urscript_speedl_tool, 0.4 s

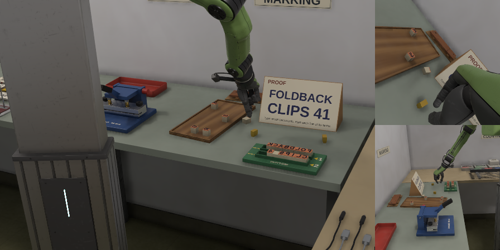R 162 706 1664, 15 99 -8, 23 5 97, 3, tips 15 34 125, 16 60 125, 6 43 74, -10 40 66. Base. Camera 813, -3 41 91, 100 6 0

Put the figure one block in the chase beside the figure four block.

speedl(in_tool([-0.017, 0.017, 0.014, 0.03, 0.09, 0.48]), a=5)
rq_move(247)
set_thumb([0.000, 0.000, 0.000])
set_index([0.000, 0.000, 0.000])
set_middle([0.000, 0.000, 0.000])
set_ring([0.000, 0.000, 0.000])
set_base([0.000, 0.000, 0.000])
